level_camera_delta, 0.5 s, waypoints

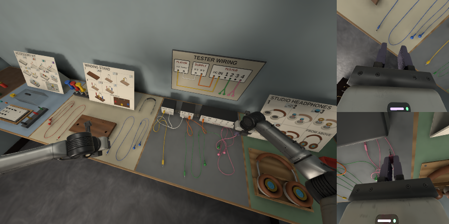R 449 671 319, 4 100 7, 96 -2 -27, 8. L -322 556 190, -7 95 30, 97 -1 26, 30. Base. Head 0 54. Camera 735, 0 81 58, 100 0 0

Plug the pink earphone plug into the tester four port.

R488512526492500504492 L500500500 B500500500
